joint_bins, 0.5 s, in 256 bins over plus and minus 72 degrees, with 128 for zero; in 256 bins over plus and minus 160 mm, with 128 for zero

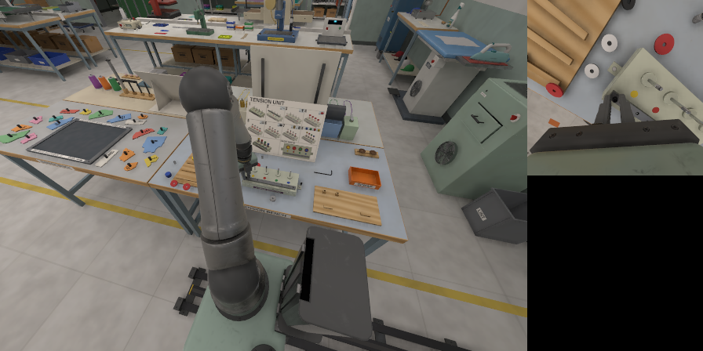R joints 64 36 -11 113 12 32 -37, 174 -451 58, 0 0 -100, -73 -68 0, 14. Torso joints 510. Base. Camera -48 75 737, 16 -62 -77, -97 -25 0

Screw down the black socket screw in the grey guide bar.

150 127 155 128 99 127 47 33 128 128 128 128
